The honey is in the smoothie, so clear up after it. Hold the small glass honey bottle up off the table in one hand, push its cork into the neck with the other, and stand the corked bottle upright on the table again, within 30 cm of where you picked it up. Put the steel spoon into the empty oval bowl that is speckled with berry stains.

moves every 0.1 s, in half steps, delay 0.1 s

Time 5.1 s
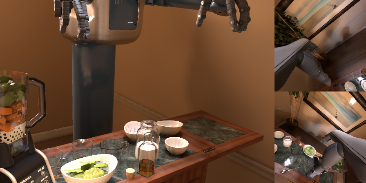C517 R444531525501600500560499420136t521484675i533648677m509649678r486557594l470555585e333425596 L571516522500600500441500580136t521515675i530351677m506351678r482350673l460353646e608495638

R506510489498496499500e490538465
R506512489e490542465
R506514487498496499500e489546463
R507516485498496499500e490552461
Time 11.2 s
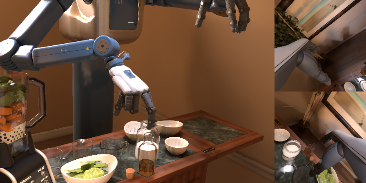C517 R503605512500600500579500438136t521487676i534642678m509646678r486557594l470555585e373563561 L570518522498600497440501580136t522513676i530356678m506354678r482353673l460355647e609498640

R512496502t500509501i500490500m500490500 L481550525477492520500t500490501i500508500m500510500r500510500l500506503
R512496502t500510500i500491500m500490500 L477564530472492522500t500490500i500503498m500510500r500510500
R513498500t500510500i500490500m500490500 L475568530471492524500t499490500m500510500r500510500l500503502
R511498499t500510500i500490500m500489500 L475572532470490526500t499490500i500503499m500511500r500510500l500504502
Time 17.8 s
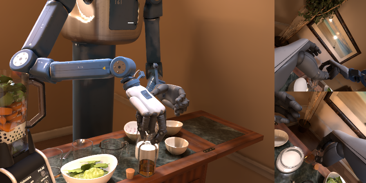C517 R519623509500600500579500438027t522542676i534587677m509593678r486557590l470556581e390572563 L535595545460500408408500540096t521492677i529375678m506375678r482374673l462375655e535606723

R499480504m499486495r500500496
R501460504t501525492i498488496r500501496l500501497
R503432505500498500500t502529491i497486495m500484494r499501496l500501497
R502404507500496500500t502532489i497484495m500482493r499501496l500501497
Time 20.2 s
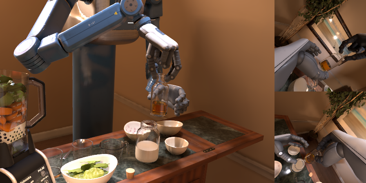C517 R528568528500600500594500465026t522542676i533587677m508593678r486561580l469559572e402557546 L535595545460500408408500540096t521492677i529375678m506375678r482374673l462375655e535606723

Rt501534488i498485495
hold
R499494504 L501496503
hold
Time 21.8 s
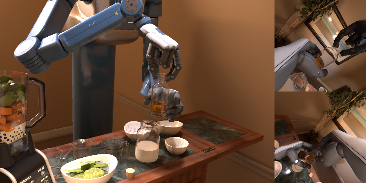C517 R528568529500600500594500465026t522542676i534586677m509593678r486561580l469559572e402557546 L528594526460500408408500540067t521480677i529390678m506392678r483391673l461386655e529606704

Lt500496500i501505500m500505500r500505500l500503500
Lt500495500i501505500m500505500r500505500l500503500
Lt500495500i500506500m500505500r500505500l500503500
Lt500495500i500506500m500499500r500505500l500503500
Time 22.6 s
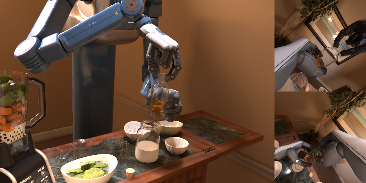C517 R528568529500600500594500465026t522542676i534586677m509593678r486561580l469559572e402557546 L528594526460500408408500540053t522473676i530399678m506399678r482399673l461397655e529606704

Lr500506499
Lt503462490i499521495m500512497l500503500
hold
hold
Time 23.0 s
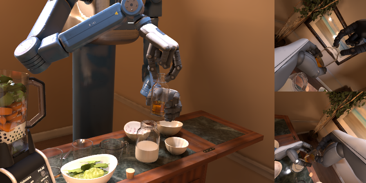C517 R528568529500600500594500465026t522542676i534586677m509593678r486561580l469559572e402557546 L528594526460500408408501540051t522472676i530399678m506399678r482399673l461402655e529606704

Ll500511499
Ll501514498
Ll501513498
Ll502513497
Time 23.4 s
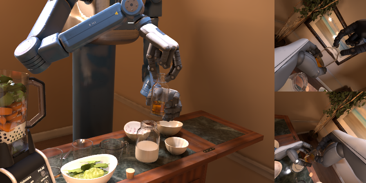C517 R528568529500600500594500465026t522542676i534586677m509593678r486561580l469559572e402557546 L528594526460500408408501540051t522472676i529399678m505399678r482399673l462416654e529606704

Ll503512496
Ll504511495
Ll504508496
hold
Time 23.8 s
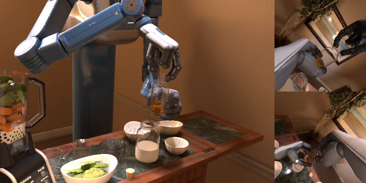C517 R528568529500600500594500465026t522542676i534586677m509593678r486561580l469559572e402557546 L528594526460500408408501540051t522472676i530399678m505399678r482399673l466430648e529606704

hold
R501496504t501518495i498493498m499490496
Rt501500500i500499500m500499500
Rt500499500i500501500m500501500
hold
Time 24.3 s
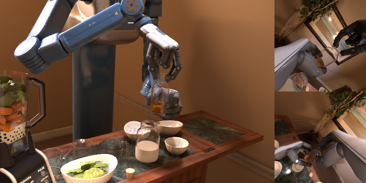C517 R528568529500600500594500465029t522540676i535588678m509594679r486561580l469559572e402557546 L528594526460500408408501540051t522472676i529399678m505399678r482399673l467432647e529606704

Rt500500499i500500499m500500499
Rt500499500i500500499m500500499
Rt500496500i500505500m500504500r500500501l500500501
Rt499492500i500512500m500508499r500500504l500499502
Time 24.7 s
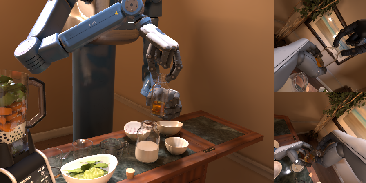C517 R528568529500600500594500465032t522539676i535589677m509596678r486561580l469559572e402557546 L528594526460500408408500540051t522472676i529399678m505399678r482399673l467432647e529606704

Rt499494501i499512501m500506500r500497508l501497507
Rt500497500i499506500m500502500r500495507l501498504
Ri499500500m500498500r500498507l501498507
R501496504i500499500r500499506l501499506
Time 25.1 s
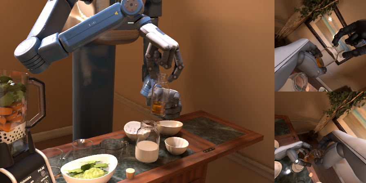C517 R528568529500600500594500465048t521533676i534601678m509602678r486557588l469557578e402557546 L528594526460500408408500540051t522472676i529399678m505399678r482399673l467432647e529606704

R501488504r500500503l501499505
R501474504r500500503
R498464493500498500500l500500501
R495458475500496500500
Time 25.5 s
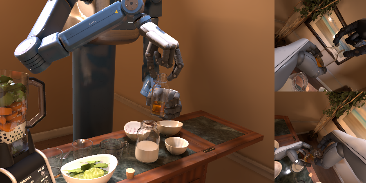C517 R528565529500600500594500465046t521533676i534600678m509601678r486557593l470555584e403555545 L528594526460500408408500540051t522472676i529399678m505399678r482399673l467432647e529606704

R492464447500496500500
R488478422500494500500
R483502412500492500500
R478530421500494500500
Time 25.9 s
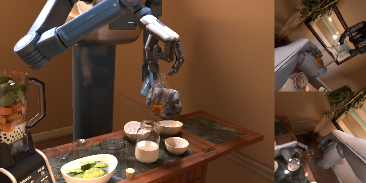C517 R526559516500600500595500469046t521533676i534600678m509601678r486557594l470555584e402550542 L528594526460500408408500540051t522472676i529399678m505399678r482399673l467432647e529606704

R473560447500496500500
R470586471498496499500
R470604490
R467612498498498499500
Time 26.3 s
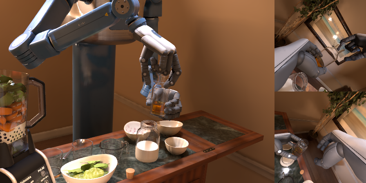C517 R521573505499600501596501473046t521533676i534600678m509601678r486557594l470555584e395554546 L528594526460500408408500540051t522472676i529399678m505399678r482399673l467432647e529606704

R469614498
R468614496498498499500
R470614494
R468612496500498500500
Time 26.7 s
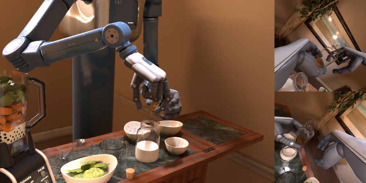C517 R514597504500600500597500474046t521533676i534600678m509601678r486557594l470555584e386560553 L528594526460500408408500540051t522472676i529399678m505399678r482399673l467432647e529606704

R470612496500498500500
R470610496498496499500
R472610497
R472604497498498499500
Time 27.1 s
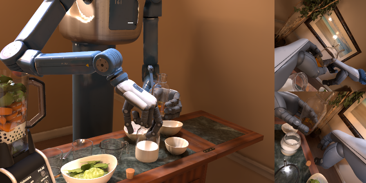C517 R508620502499600500597501476046t521533676i534600678m509601678r486557594l470555584e382565559 L528594526460500408408500540051t522472676i529399678m505399678r482399673l467432647e529606704

R475588498
R482562498
R489534501
R495512503
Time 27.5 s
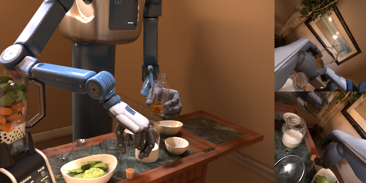C517 R503637501500600500597500477046t521533676i534600678m509601678r486557594l470555584e380568563 L528594526460500408408500540051t522472676i529399678m505399678r482399673l467432647e529606704

hold
R501496504500498500500
hold
hold
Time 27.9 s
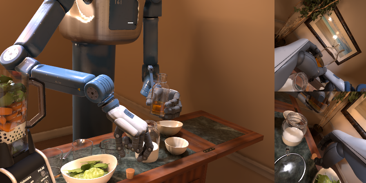C517 R503638501500600500597500477046t521533676i534600678m509601678r486557594l470555584e380568563 L528594526460500408408500540051t522472676i529399678m505399678r482399673l467432647e529606704

hold
hold
R499496502
hold
hold
R501496503
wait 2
R499508502
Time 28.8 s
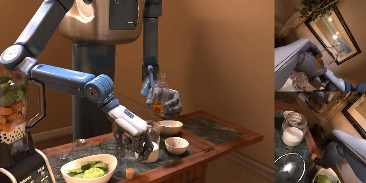C517 R503638501500600500597500477046t521533676i534600678m509601678r486557594l470555584e381568563 L528594526460500408408500540051t522472676i529399678m505399678r482399673l467432647e529606704

R499522502
R497542501
R498554499
R500556500
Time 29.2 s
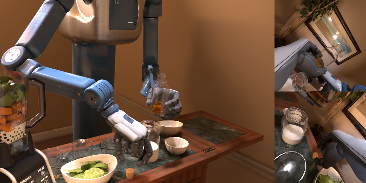C517 R502646500500600501597501477046t521533676i534600678m509601678r486557594l470555584e382570564 L528594526460500408408500540051t522472676i529399678m505399678r482399673l467432647e529606704

R500546500
R499530502
R499518502
hold
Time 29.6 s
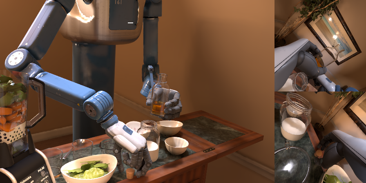C517 R502653500500600501597500477046t521533676i534600678m509601678r486557594l470555584e384573566 L528594526460500408408500540051t522472676i529399678m505399678r482399673l467432647e529606704

hold
R501496504
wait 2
Rt500502500i500497500m500497500
Rt500504500i500496500m500496500
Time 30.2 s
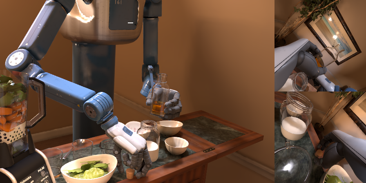C517 R502654500500600500597500477045t521533676i534599678m509600678r486557594l470555584e384573566 L528594526460500408408500540051t522472676i529399678m505399678r482399673l467432647e529606704

Ri500496500m500496500
Rt500503500i500496500m500496500
Rt500503500i500496500m500496500
Ri500496500m500496500
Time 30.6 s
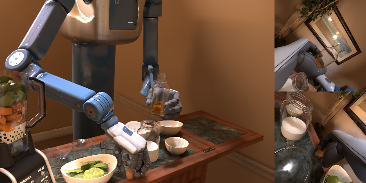C517 R502654500500600500597500477035t522537676i534594678m509594678r486557594l470555584e384573566 L528594526460500408408500540051t522472676i529399678m505399678r482399673l467432647e529606704

Rt500503500i500496500m500496500
Rt500503500i500496500m500496500
Rt500503500i500496500m500496500
Rt499503500i500496500m500496500
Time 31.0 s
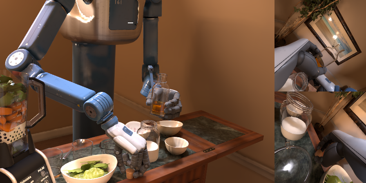C517 R502654500500600500597500477027t522540676i534589678m509590678r486557594l470555584e384573566 L528594526460500408408500540051t522472676i529399678m505399678r482399673l467432647e529606704

Rt499499500i500496500m500501500
Rt500505499i499498499m500498499r500500499
Rt502520494i498492497m499491496r500500496l501501497
Rt503527492i498489496m499488495l501501496
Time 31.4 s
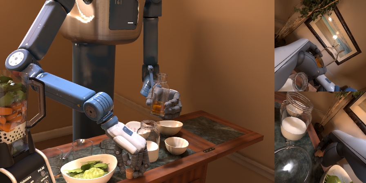C517 R502654500500600500597500477024t521542676i534587678m509588677r486557592l470556584e384573566 L528594526460500408408500540051t522472676i529399678m505399678r482399673l467432647e529606704

R499492502r500500496
R499482502i498488496m500488495r500500496l501501496
R501462504t502523493r500500496
R502442507r499501496l500501497
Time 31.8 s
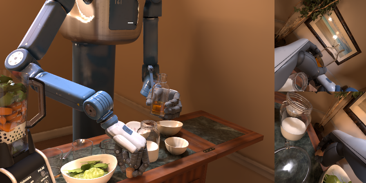C517 R502651500500600500597500477023t522543676i534587677m509588677r486557587l470557578e383572565 L528594526460500408408500540051t522472676i529399678m505399678r482399673l467432647e529606704

R506422508500502500500t502525492i498487496r499501496l500501497
R509406511t503529490i498486495m499486494r500501496l500501497
R511394516t503532489i497484495m499484494r500501496l500501497
R515388520500502500500t503534488i497483494m499483493l500501497
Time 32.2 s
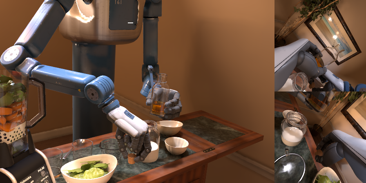C517 R504633502500600500597500476022t522544676i534587677m508588677r486558582l470558574e380567562 L528594526460500408408500540051t522472676i529399678m505399678r482399673l467432647e529606704

R515386520r499502498
R516384522502502501500
R516384522
R516384522502502501500r500502499
